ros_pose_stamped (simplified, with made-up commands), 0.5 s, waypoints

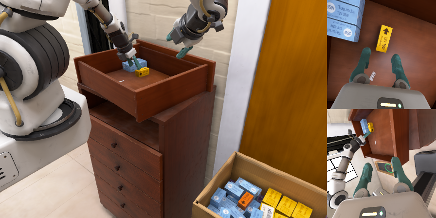R 472 -170 1171, 31 69 -65, -4 -67 -74, 44. L 645 192 983, 43 -6 -90, -14 -99 0, 48. Camera -67 -557 1350, 67 54 -51, 63 -78 0
right_pose: {position: {x: 0.4717, y: -0.1700, z: 1.1714}, orientation: {x: -0.904, y: 0.084, z: -0.136, w: 0.396}}
right_gripper: {position: 0.0437}
left_pose: {position: {x: 0.6452, y: 0.1921, z: 0.9832}, orientation: {x: 0.972, y: -0.070, z: 0.224, w: 0.017}}
left_gripper: {position: 0.0477}

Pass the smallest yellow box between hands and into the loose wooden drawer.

right_pose: {position: {x: 0.4710, y: -0.1703, z: 1.1715}, orientation: {x: -0.904, y: 0.085, z: -0.136, w: 0.397}}
left_pose: {position: {x: 0.6044, y: 0.1944, z: 1.0917}, orientation: {x: 0.972, y: -0.069, z: 0.222, w: 0.018}}
